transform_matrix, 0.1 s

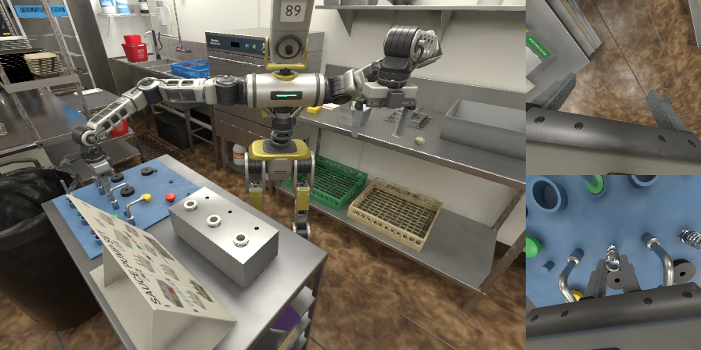R 249 -686 72, 0 0 -100, -70 -71 0, 21. L 452 199 372, 0 0 -100, 0 100 0, 110. Base. Camera 1055 -130 646, -83 4 -55, 5 100 0
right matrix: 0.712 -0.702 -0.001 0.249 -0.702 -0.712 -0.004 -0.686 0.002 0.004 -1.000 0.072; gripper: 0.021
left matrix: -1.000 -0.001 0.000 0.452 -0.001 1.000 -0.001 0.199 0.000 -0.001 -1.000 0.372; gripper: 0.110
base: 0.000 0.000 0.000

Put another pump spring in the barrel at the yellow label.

right matrix: 0.712 -0.703 -0.001 0.249 -0.703 -0.712 -0.004 -0.686 0.002 0.003 -1.000 0.078; gripper: 0.000
